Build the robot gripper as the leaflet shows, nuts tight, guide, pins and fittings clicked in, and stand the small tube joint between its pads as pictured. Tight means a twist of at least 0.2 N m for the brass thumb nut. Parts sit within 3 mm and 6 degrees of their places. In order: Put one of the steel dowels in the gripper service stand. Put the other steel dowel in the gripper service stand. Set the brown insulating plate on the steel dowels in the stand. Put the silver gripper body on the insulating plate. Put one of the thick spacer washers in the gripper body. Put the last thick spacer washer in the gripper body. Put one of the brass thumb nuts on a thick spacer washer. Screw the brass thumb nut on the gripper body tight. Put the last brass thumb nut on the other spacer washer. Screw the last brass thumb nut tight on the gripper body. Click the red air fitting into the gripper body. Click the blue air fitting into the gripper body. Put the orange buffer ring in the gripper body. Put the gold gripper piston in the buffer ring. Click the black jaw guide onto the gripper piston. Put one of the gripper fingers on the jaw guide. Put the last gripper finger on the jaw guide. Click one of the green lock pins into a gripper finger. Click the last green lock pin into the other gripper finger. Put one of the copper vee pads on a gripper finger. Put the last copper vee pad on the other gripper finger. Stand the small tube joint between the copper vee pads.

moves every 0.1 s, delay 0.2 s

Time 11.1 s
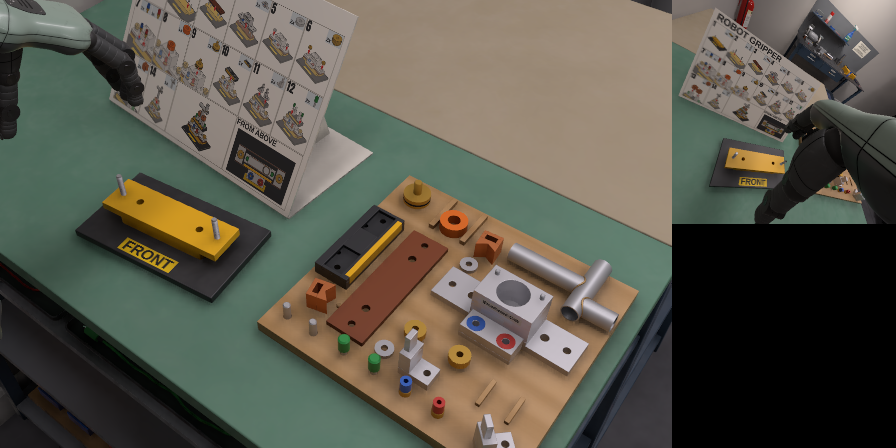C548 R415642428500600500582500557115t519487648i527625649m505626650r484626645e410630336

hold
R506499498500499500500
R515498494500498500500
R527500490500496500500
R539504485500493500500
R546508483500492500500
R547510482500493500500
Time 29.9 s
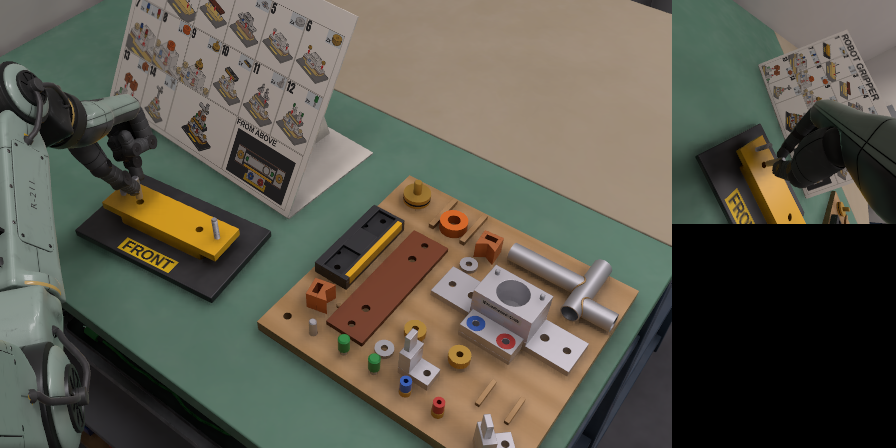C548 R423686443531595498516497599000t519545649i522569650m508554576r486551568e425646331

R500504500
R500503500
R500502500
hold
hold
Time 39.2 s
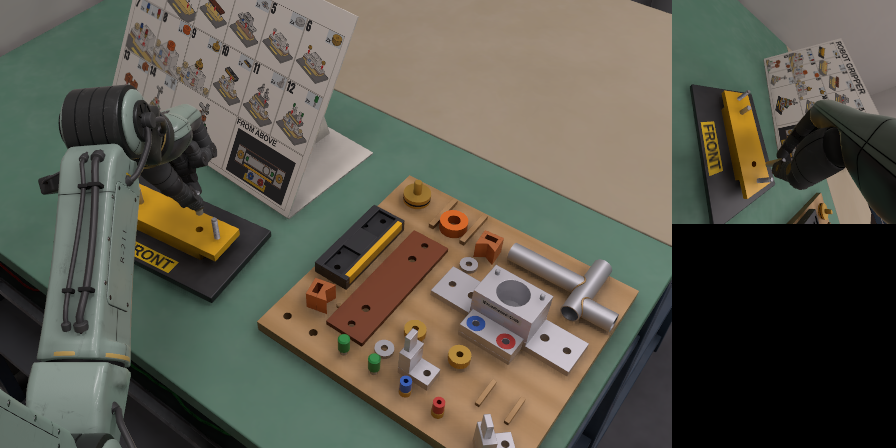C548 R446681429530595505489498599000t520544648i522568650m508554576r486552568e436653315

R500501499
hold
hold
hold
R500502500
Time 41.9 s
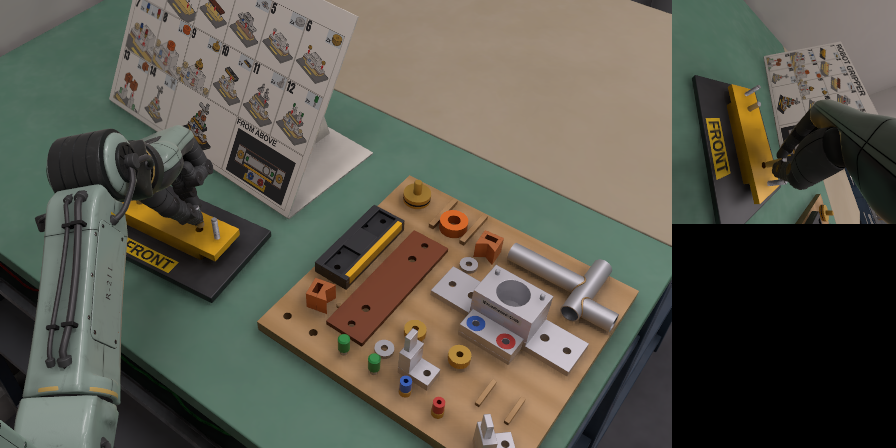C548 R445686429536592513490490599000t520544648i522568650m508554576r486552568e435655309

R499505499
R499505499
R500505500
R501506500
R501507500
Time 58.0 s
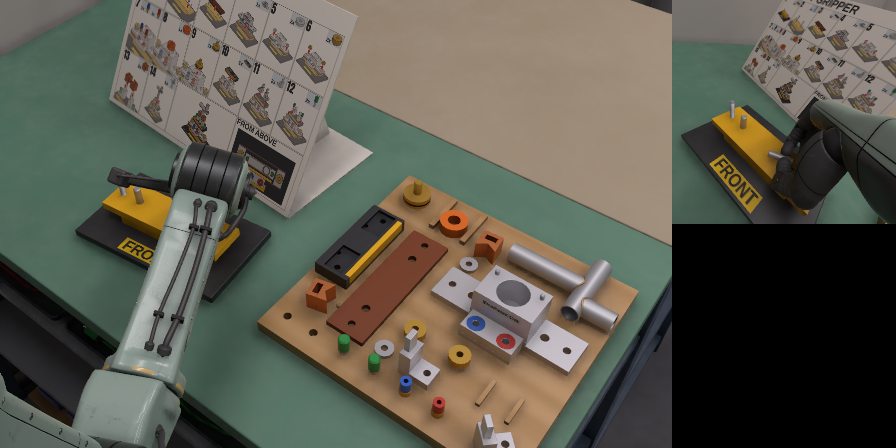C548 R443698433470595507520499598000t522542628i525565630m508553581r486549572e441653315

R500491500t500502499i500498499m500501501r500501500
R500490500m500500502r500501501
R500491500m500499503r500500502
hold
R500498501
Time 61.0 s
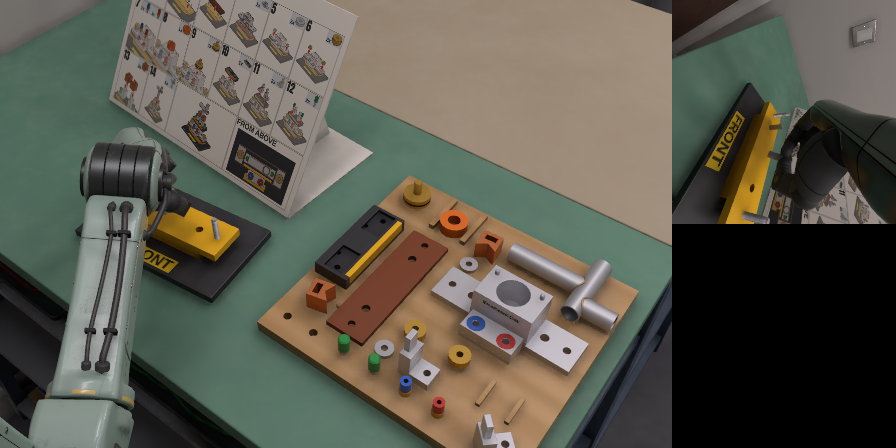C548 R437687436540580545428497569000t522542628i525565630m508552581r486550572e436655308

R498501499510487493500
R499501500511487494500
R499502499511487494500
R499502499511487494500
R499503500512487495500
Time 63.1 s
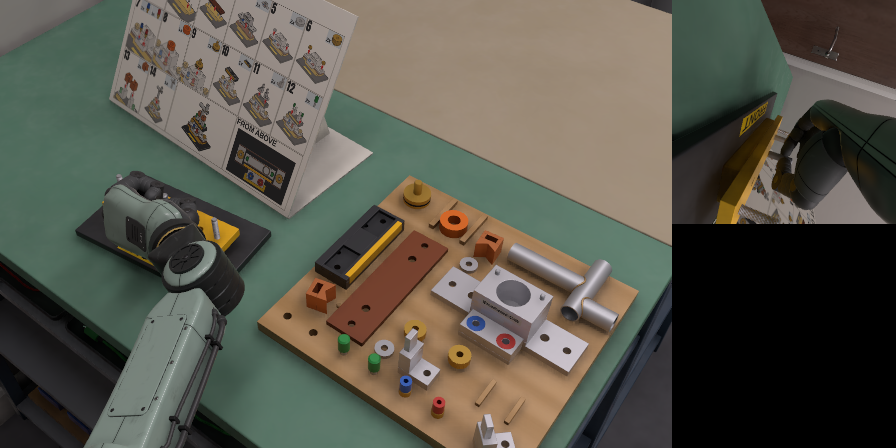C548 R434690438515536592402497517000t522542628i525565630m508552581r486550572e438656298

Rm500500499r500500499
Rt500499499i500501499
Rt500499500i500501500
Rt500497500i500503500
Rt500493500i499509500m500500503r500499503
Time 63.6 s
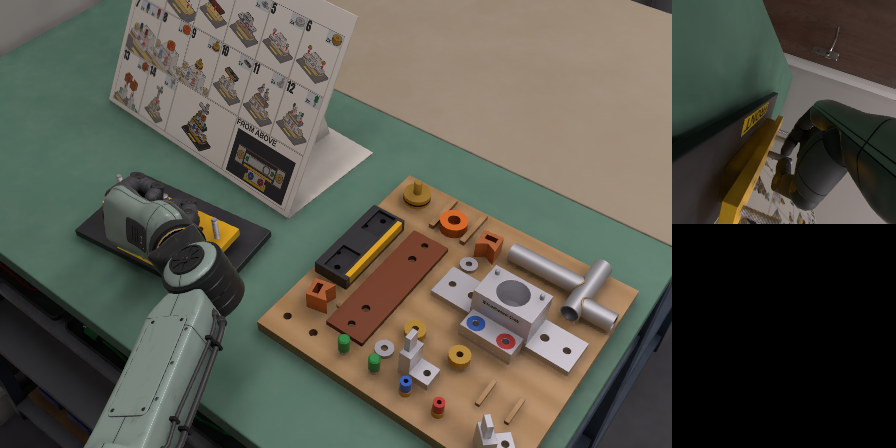C548 R434690438515536592402497517000t522541628i525566631m508552581r486550572e438656298

Rt500491501i498512500m500500505r500499505
Rt500494501m500500506r500499506
Rt500498500m499500505
Rt500501500i500501500r500500503
Rm500500502
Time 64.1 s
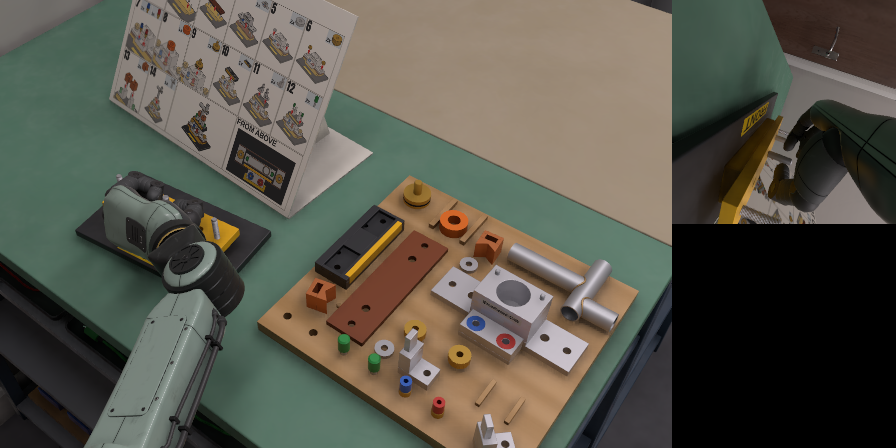C548 R434690438515536592402497517014t522532629i523578631m508552586r486549577e438656298

hold
hold
R500494500
R500488500
R500486499
R500487499
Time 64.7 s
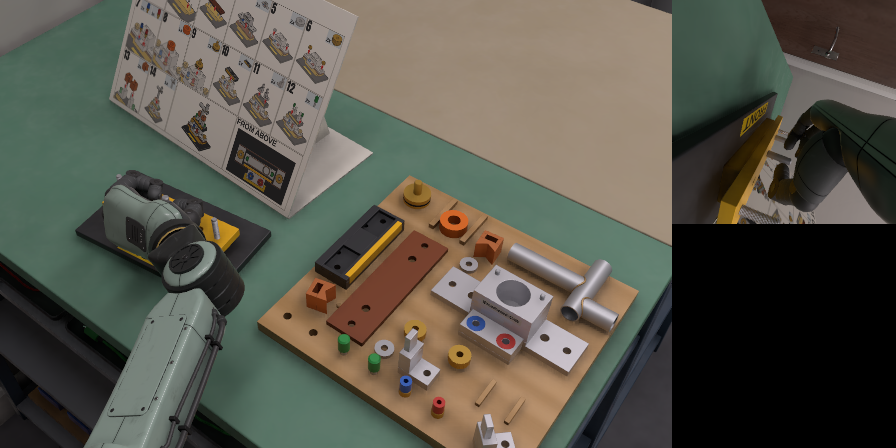C548 R434689438515535592402497517013t522533629i523579631m508552589r486549580e438656298

R500493500
hold
hold
R500497500
R500494500
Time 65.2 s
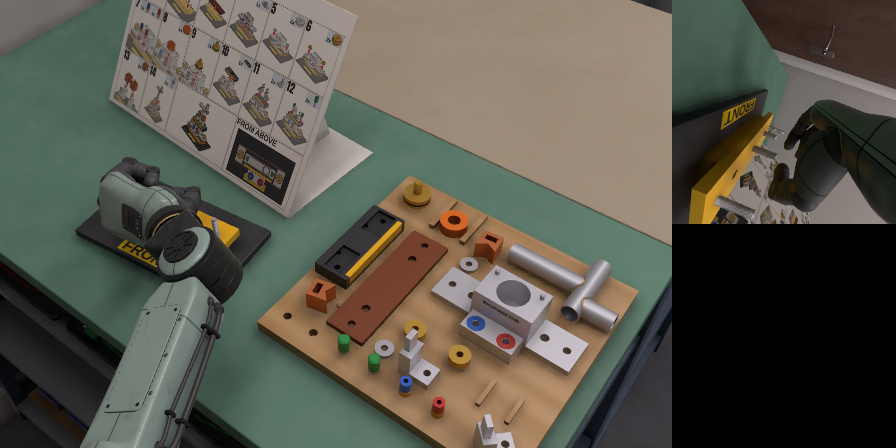C548 R434684438515536592402497517013t522533629i523579631m508552589r486549580e438656298

hold
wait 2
Rt500499501i499501502
Rt501492510i498510512
Rt501480519i496527519
Rt502463517i498536514
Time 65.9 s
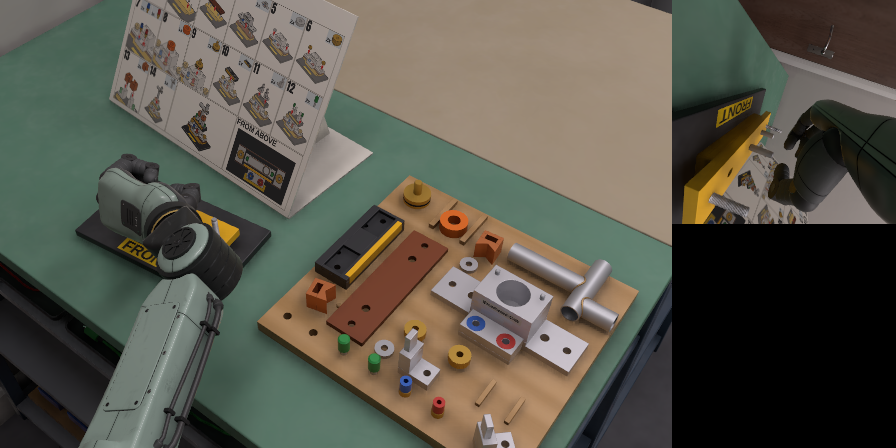C548 R434683438515536592402497517014t522533629i523580631m508552589r486549580e438656298

Rt500468509i499531504
Rt497478500i501514499
Rt496489498i500506499
Ri500503499
hold
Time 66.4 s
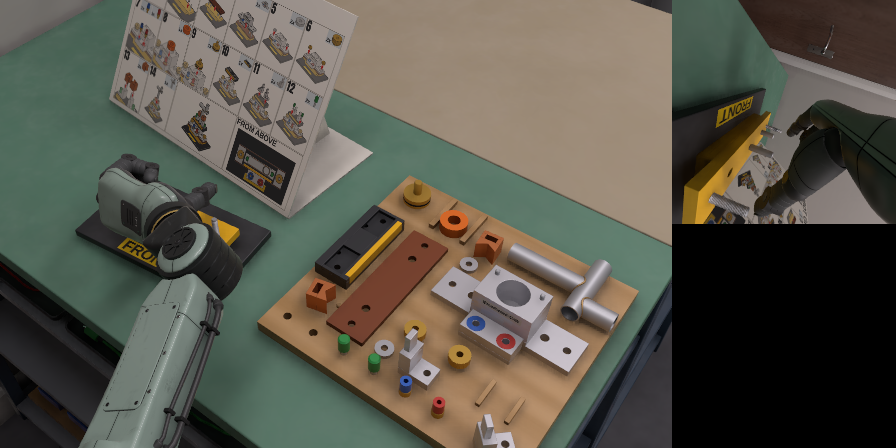C548 R434683438515536592402497517075t522493649i519622649m508552589r486549580e438656298

hold
R500499500496505500500t500503501i500491502
R499498500493509501500t500507501i500488502
R498497500492511502500t500510501i500486501
R498497500491512503500t500510500i500489500
R499497501491512503500t500510500i500490500
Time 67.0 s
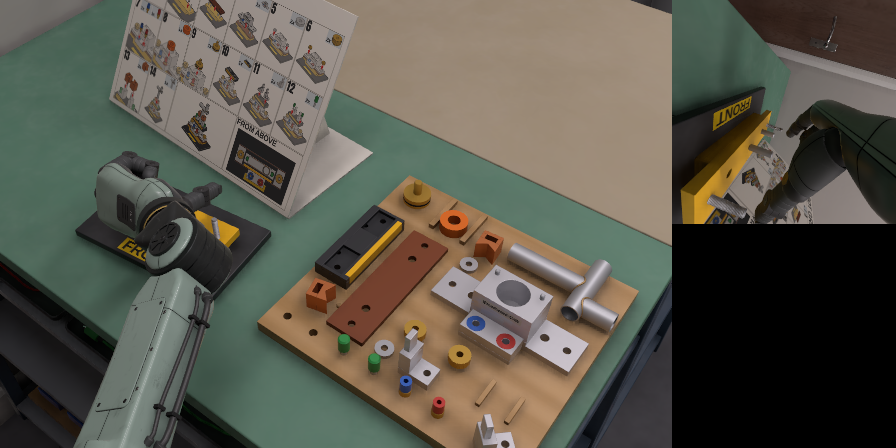C548 R434683438521541589403497524075t520490648i520617650m508552589r486549580e437656297

R500497501492512503500t500510500i500490500
R499497501492511503500t500510500i500490500
R499497501492511504500t500511500i500489500
R499497501492512505500t500511500i500489500
R499497501492512505500t500511500i500489500
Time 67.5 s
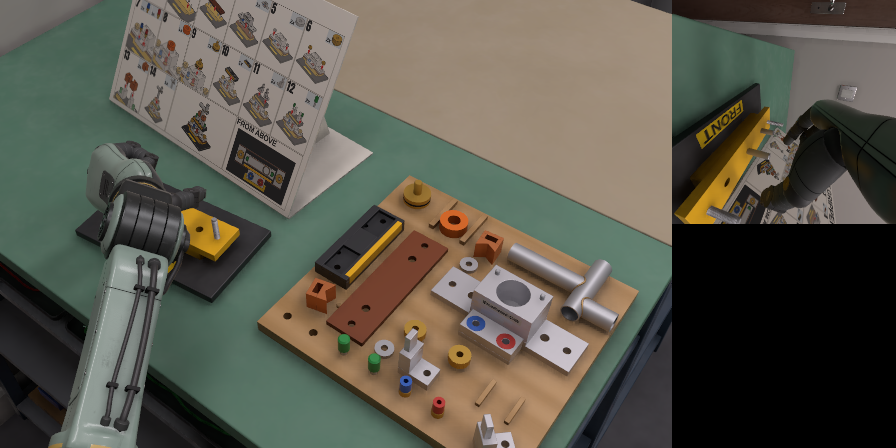C548 R434682437537555575411498545049t520507649i520599650m508552589r486549580e436656298

R500498501492512505500t500510500i501490500
R501498501493512505500t500510500i500495500
R500498501493511505500t499510500i500494500
R500498501493511506500t500510500
R500497501493512506500t500501499i500494499m500500499r500500499
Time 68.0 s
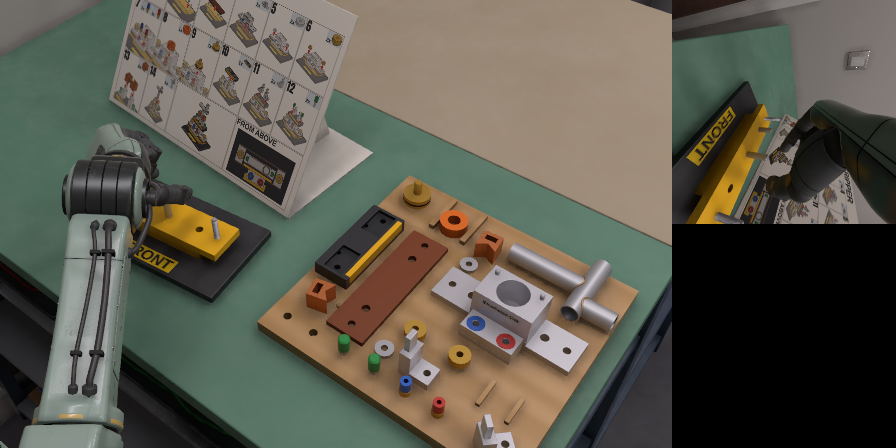C548 R435681437546569556424498565025t520524649i520583650m508552589r486549580e435656304

R500498501493512506500t500499500i500498500m500501500r501500500
R500498502494511507500t500502500
R501499501494511507500t500502500i500499500
R501498501495511507500t501507499i501494499m500500497r500500497
R501498501495511507500t500502500i500501500m500500501r499500500
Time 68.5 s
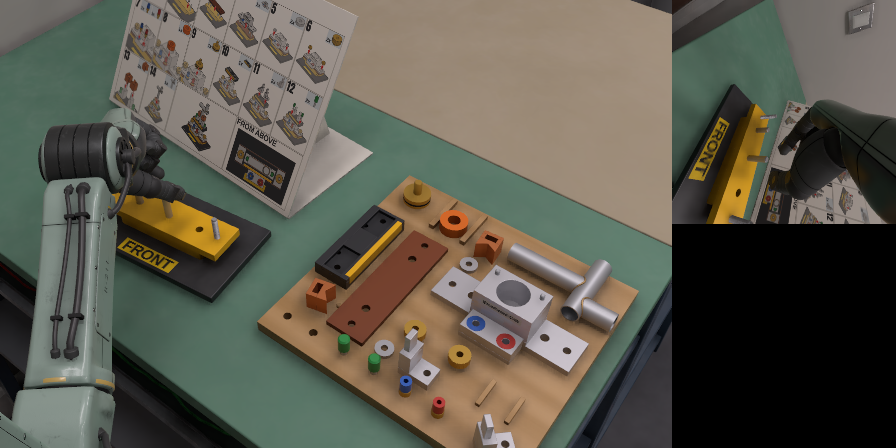C548 R435681437546581537440498580017t519530649i520579650m508553589r487549579e434654311

R501498501495512508500i500502500
R501498501495512508500
R502499501496511508500r500500501
R502498501497511508500
R502499500497511508500
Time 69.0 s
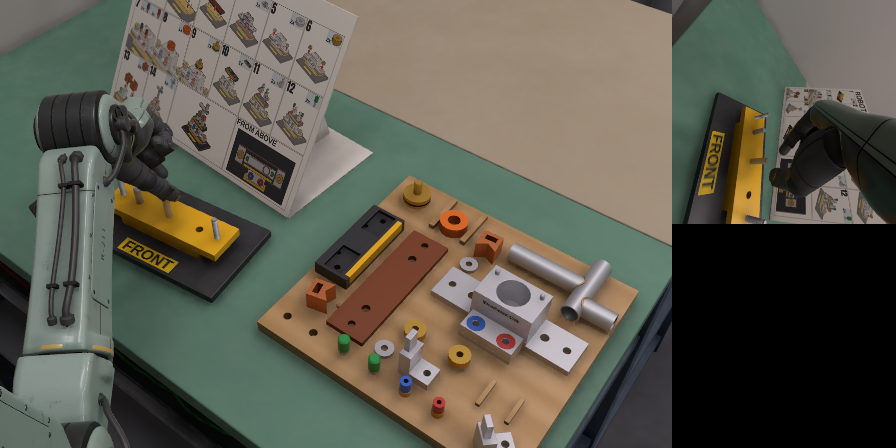C548 R435680437540590519459499591013t520533649i521578650m508553590r486549579e434652318

R501499500497510507500
R501499501498506504500
hold
hold
R500500499500500500500
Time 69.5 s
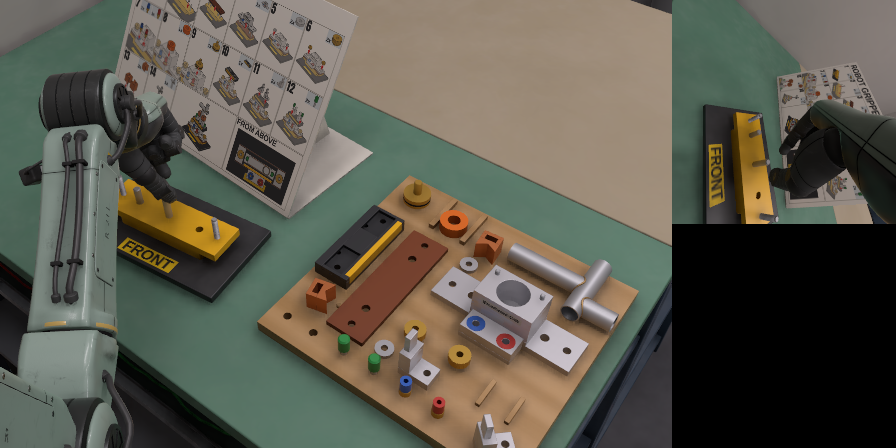C548 R436680437530595508476500597013t520533649i521578650m508553590r486549580e434651322

R499501499
R497507498
R495513496
R497515497
R499514499
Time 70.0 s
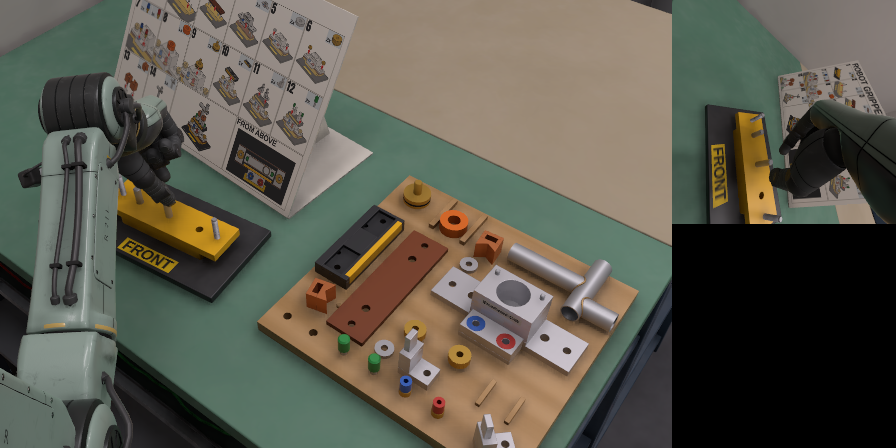C548 R435682436530595507477500597013t520533649i521578650m508553590r486549580e434651322

R500509500
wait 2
Rt500502500i500499500
Rt500505500i500496500
R500500500
Rt500504500i500496500
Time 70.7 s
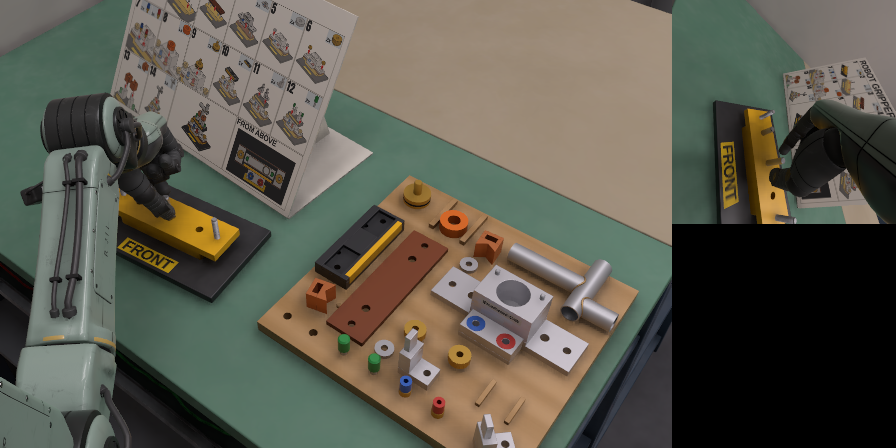C548 R434687435530595507477500597013t520534649i521578650m508553590r486549580e434652319

Rt500504500i501496500
Rt500504500i501496500
Rt499504500i500496500
Rt499504500i500496500
Rt500504500i500496500
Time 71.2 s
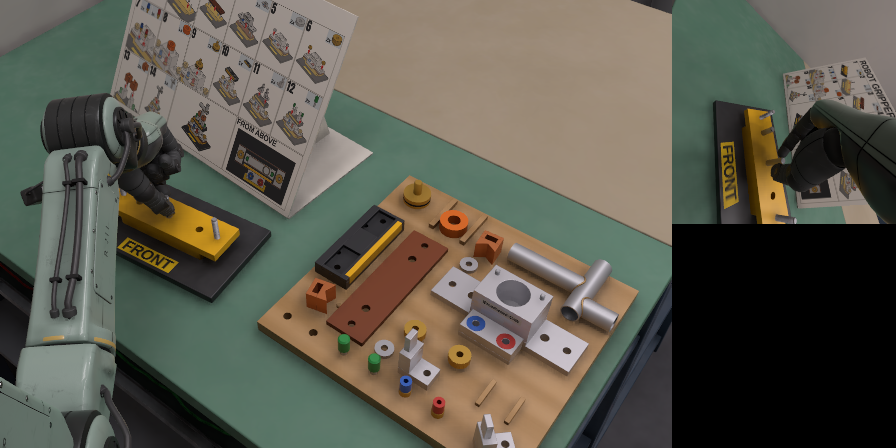C548 R434687435530595507477500597002t520541649i522572650m508553590r486549580e434652319

Rt500501500i500499500
Rt501504498i501496498m500500498r500500499
Rt501508497i501492497m500499496r500500496
hold
Rm500500496r500500496
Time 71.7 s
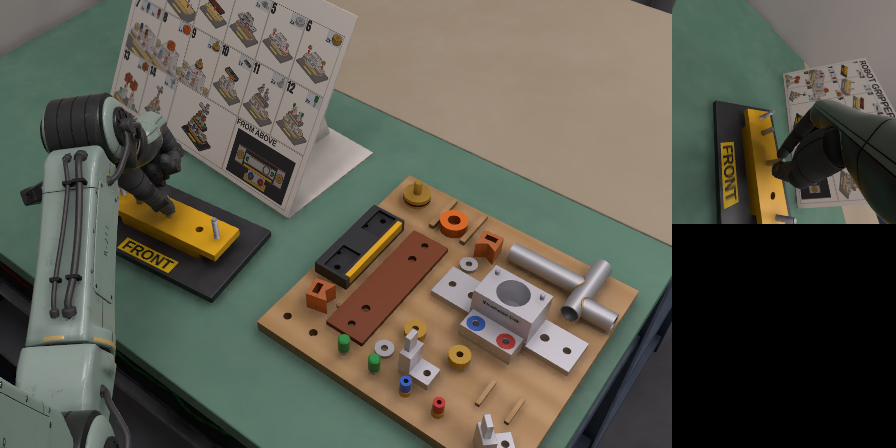C548 R434687435530595507477500597000t519543649i522569650m508553590r486549580e434652319

Rm500500496r500500497
Rm500500496r500500497
Rm500500496r500501497
hold
R500497500m500500496r500501497
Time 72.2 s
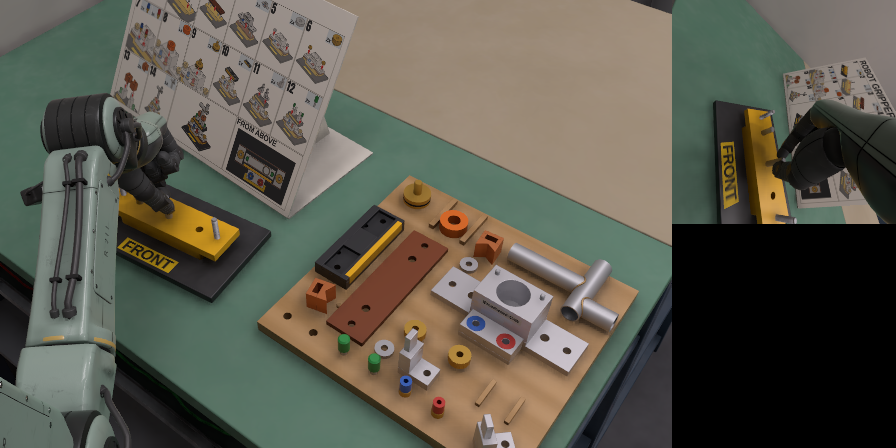C548 R434687435530595507477500597000t519544648i522568650m508552583r486549573e434652319

R500495500
R500492500m500500497r500501497
R501491499
R507491496501502500500m500501498r500501498
R514493493501505500500
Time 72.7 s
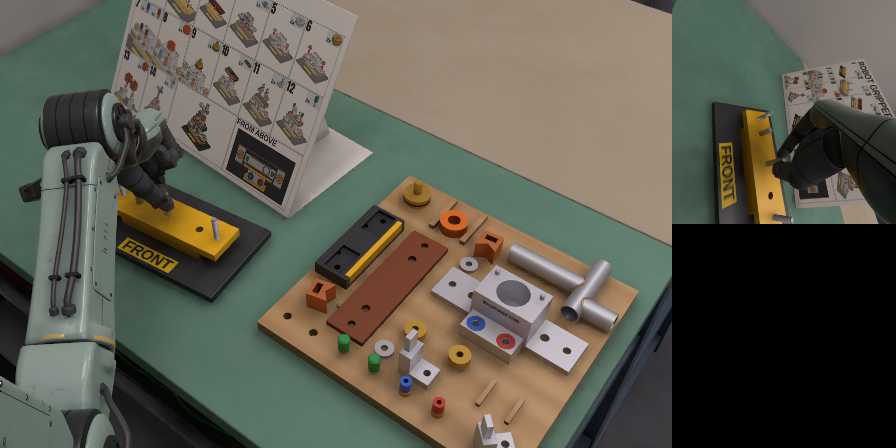C548 R434685435530595508477500597000t519544648i522568650m508553578r486550569e434652320

R522496489501508500500
R525500487502509500500
R518507490502506500500
R510510495501503500500
R504507498
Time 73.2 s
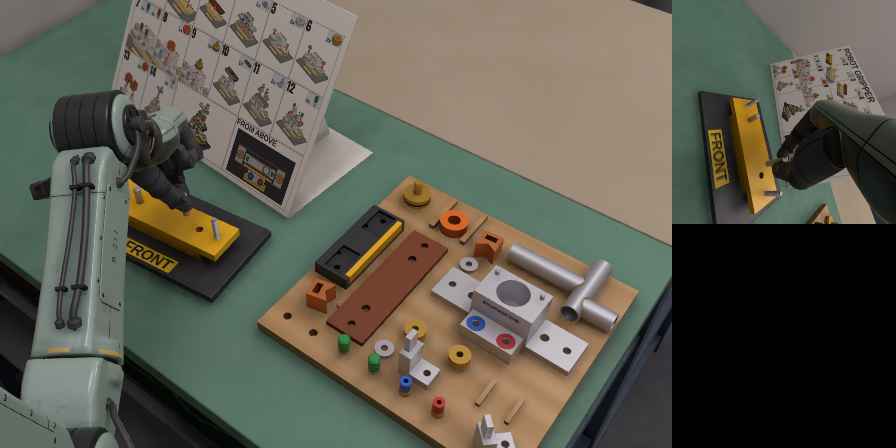C548 R443682431531595507487497599000t519544648i522568650m508554576r486551567e435653315

hold
hold
R499500500
hold
R499503499
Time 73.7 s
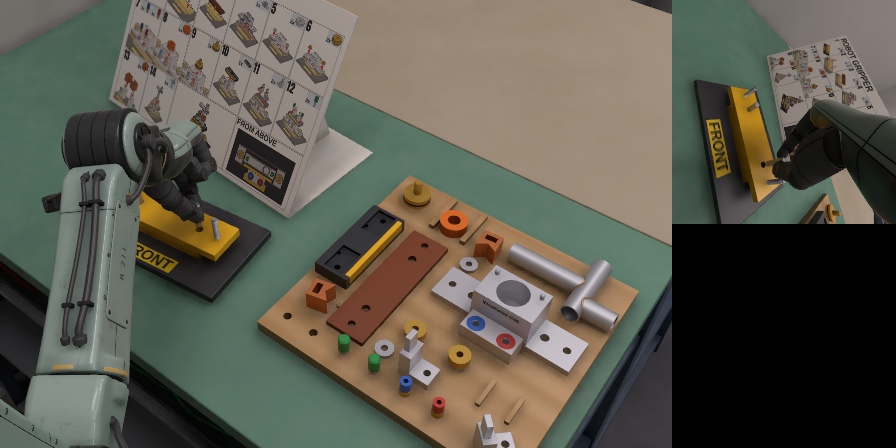C548 R446685429531595507489496599000t519544648i522568650m508554576r486551567e436654313

R499505499
R499505499
R500504500
R500504500
R500504500
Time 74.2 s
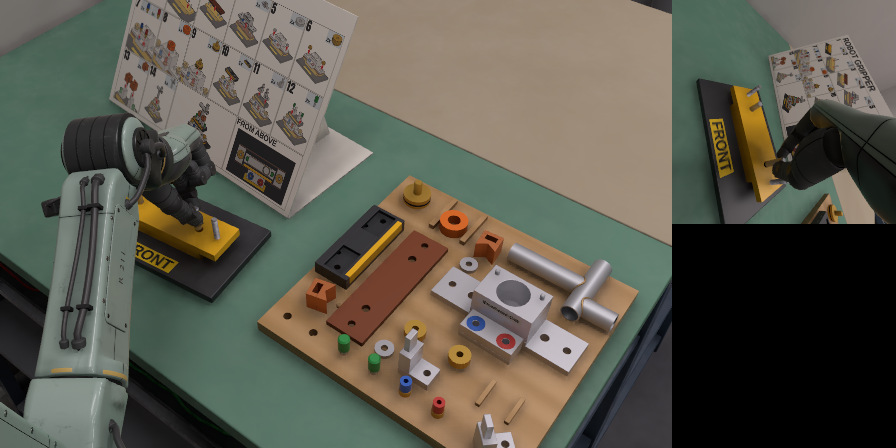C548 R445687429531595507489496599000t519544648i522568650m508554576r486551567e435654312

hold
hold
hold
R500503499
R500506500
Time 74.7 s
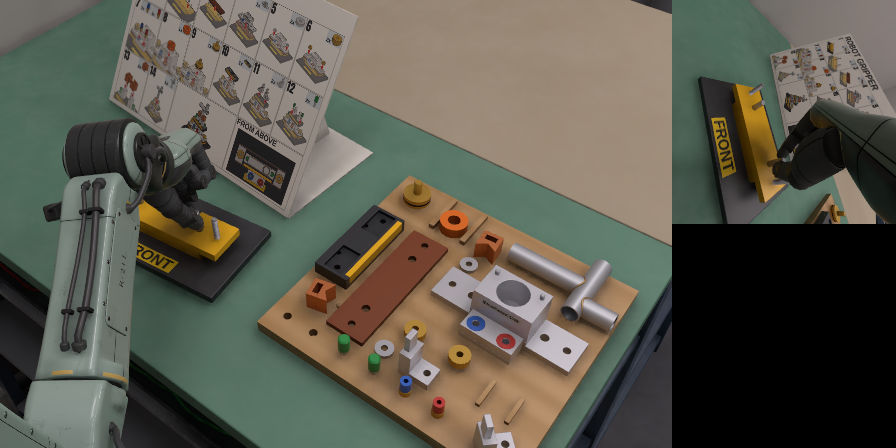C548 R445688429531595507489496599000t519544648i522568650m508554576r486551567e435654312

R500505500
R500502500t502506498i501494498
Rt500502500i500498500
Rt500499500i500501500
hold
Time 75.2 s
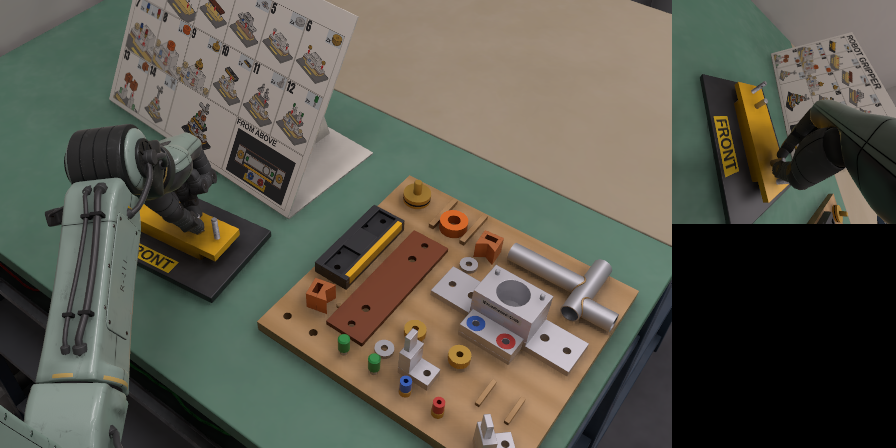C548 R445690429531595507489496599000t519544648i522568650m508554576r486551567e435654312

Rt500499500i500501500
Rt500499500i500501500
Rt500497500i499503500
Rt500496500i499504500
Rt500496500m500499503r500499503
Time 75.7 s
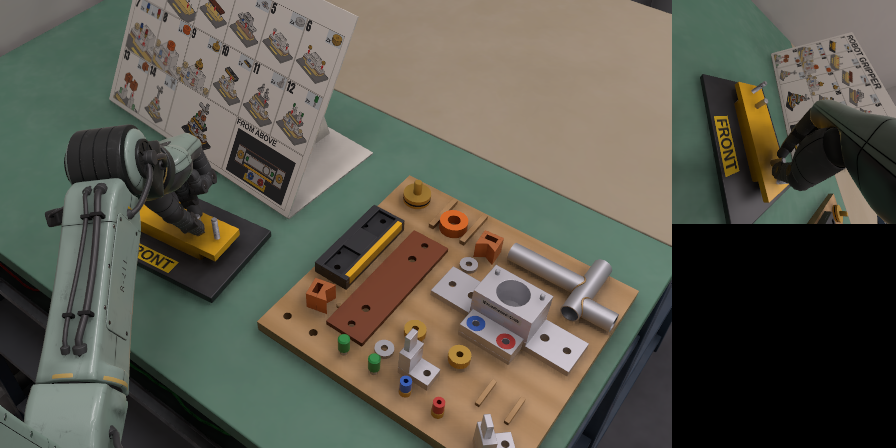C548 R445690429531595507489496599001t519542648i522570650m508554576r486551567e435654311

Ri500503500m500500505r500497507
Rm500497507r500497508
Rt501499500i500501500m499499508r500499507
Rm499501505r500500505
Rm500502504
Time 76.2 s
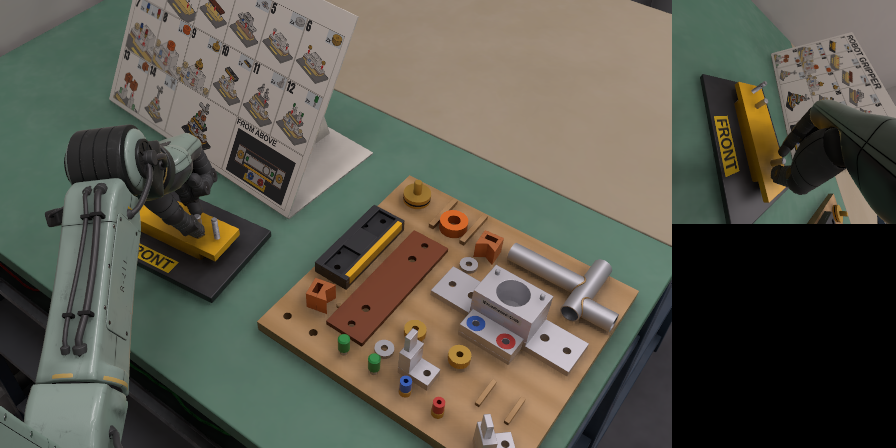C548 R445690429531595507489496599007t519538648i521575650m509552581r486548574e435654311

Rm500500503r500500502
Rm500500503
hold
R500499500
R500493500
R500487500
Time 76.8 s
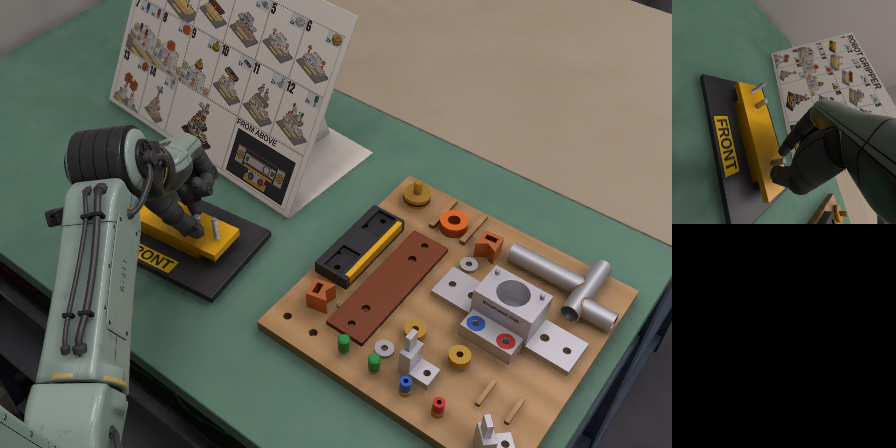C548 R445690429531595507489496599008t520537648i521576650m508552589r486548579e435654311

R500484500
R500485500
R500491500
hold
hold
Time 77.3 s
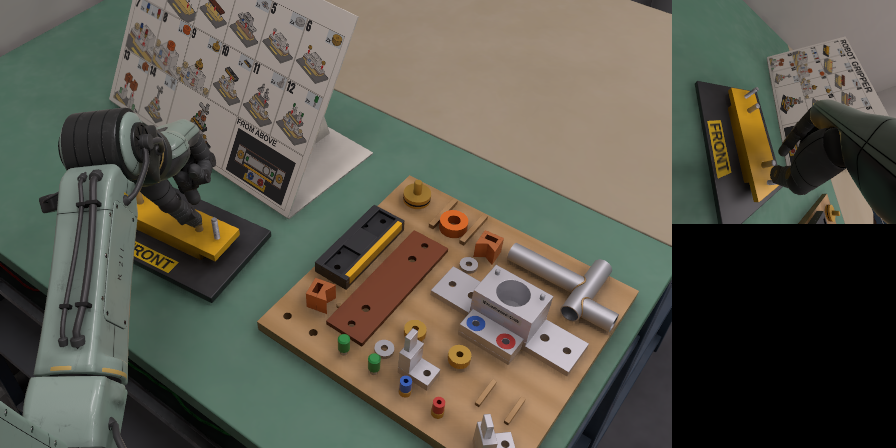C548 R445684429531595507489496599008t520537648i521576650m508553589r486548579e435654313

hold
Rt500494501i500508501m500500505
Rt499479503i501522503m499506527
Rt500464502i504535502m497533551
Rt500461499i508538498m497560550
Rt501471496i507526496m499561529
Ri506513497m504536508
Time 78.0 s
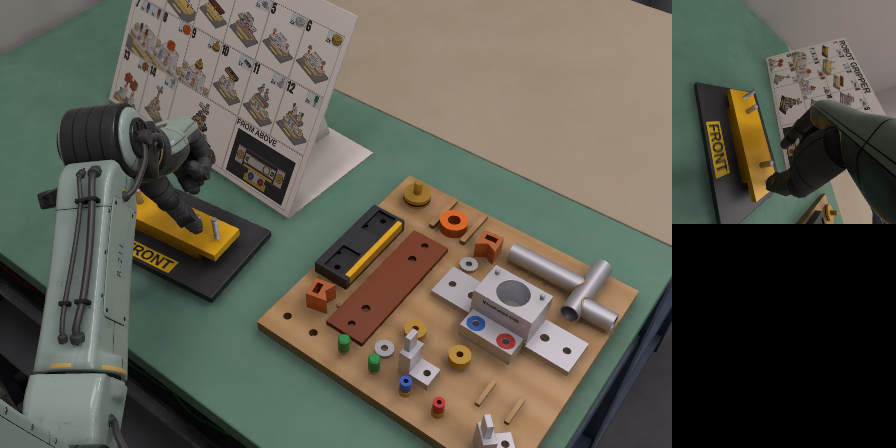C548 R445683429531595507489496599044t519516651i522599653m506560621r486548579e435654313

Rt500494498m503518500
hold
hold
hold
R507497498500507501500t500507501i500498500m500497500
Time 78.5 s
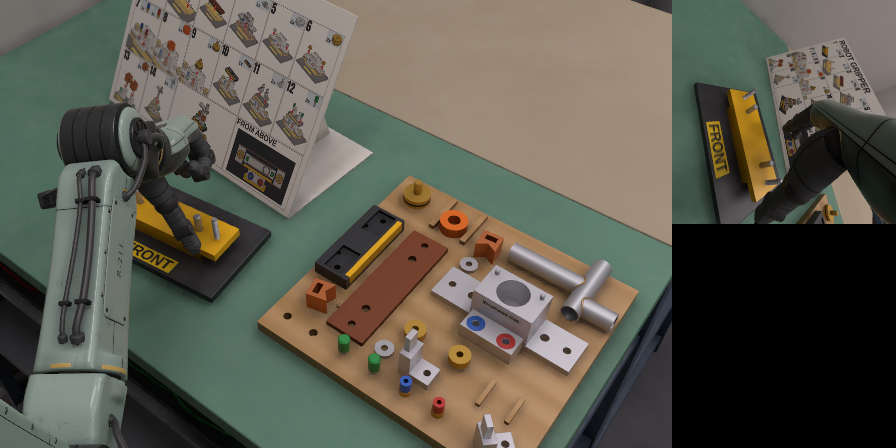C548 R445683429531595507489496599115t520487647i531624650m508624650r486548579e435654313

R513495497500513502500t500511501i500495500m500493500
R516496496500516502500t500512501i500493500m500490500
R518498496500518502500t500511500i500494498m501490500
R518499495500518502500t500510500i500495498m501490500
R518500495500518502500t500511500i500495499m500490500
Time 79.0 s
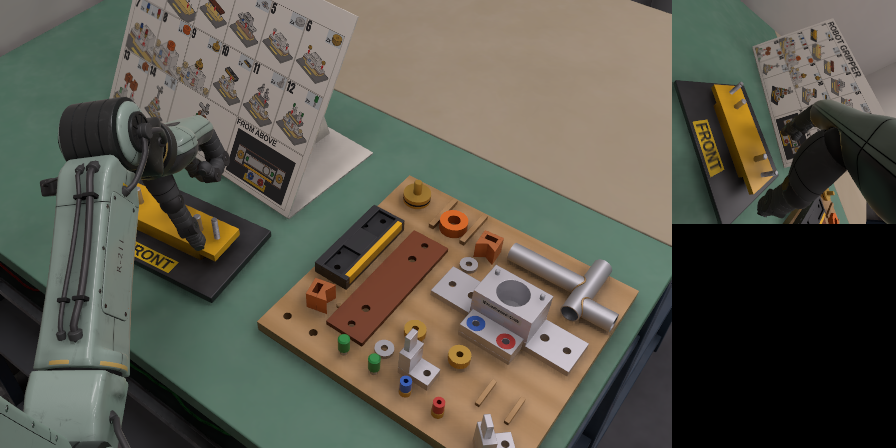C548 R450682428529596502506496600101t520498649i531616652m508619649r486548579e436653314

R518501495500518502500i500493500m500489500
R518501495500518502500t500506500i500490500m500489500
R518501495500518502500t500504500i500489500m500495500
R518500495500518502500t500503500i500495500m500495500
R518500495501518502500t500503500i500495500
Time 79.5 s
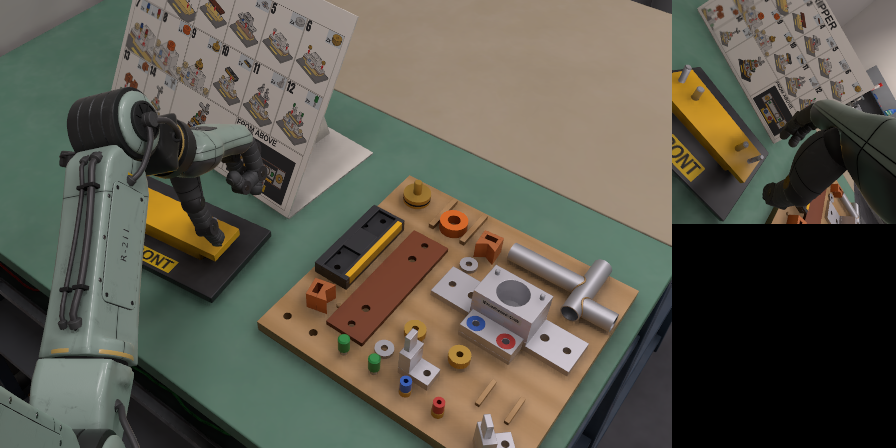C548 R459682424523597493540497592072t520512649i530605650m508601649r486548579e436653317

R518501495501517501500i500499500m500498500
R518501495501517501500t499500500i500499500
R518501495501518502500t500501500i500499500
R518501495501518502500t500505500i500497500m500497500r500500499
R518501494501518501500t500501500i500499500m500499500r500500501
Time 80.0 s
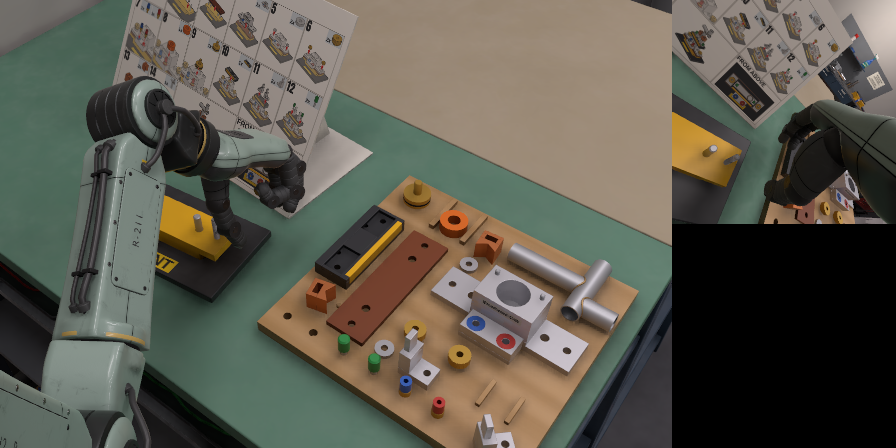C548 R469683421516598488568497573063t520516649i530597650m508597649r486548579e437651320

R518502494502518501500t500499500r500500501
R518501494502518501500
R518501494501517501500
R518501495502517501500
R518501494502518501500
